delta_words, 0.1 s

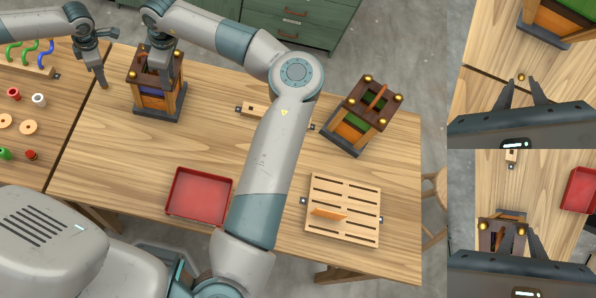R -95 843 578, 0 100 0, -20 0 -98, 34. L -332 995 684, 0 100 0, 35 0 -94, 40. Base. Camera 1053, 7 91 40, 100 -8 0

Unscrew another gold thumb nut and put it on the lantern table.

R left 1 cw 39 L right 0 B500500500
